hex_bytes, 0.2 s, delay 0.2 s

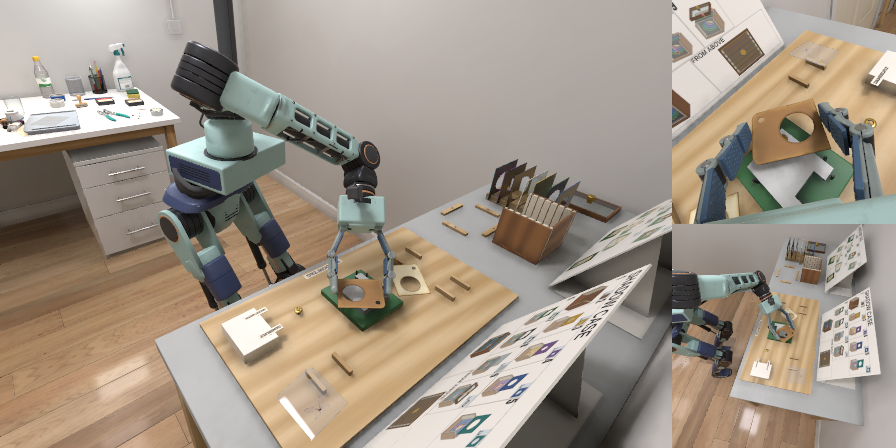R 75 496 554, 2 62 -78, -100 -1 -3, 92. Base. Camera 1379, 3 54 84, 100 -5 0

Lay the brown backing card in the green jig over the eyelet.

7BB7EF7C766A80F93059F800800800
